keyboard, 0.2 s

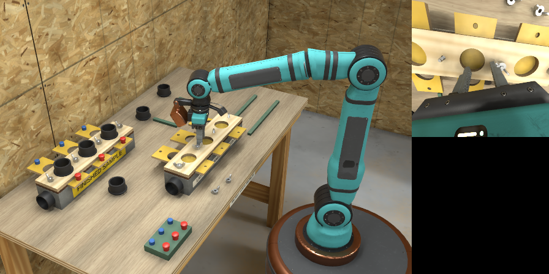R -25 1046 1554, 0 100 0, -15 0 -99, 44. Base. Camera 1157, 0 56 83, 100 1 0

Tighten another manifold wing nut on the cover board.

> d4 s20 e1
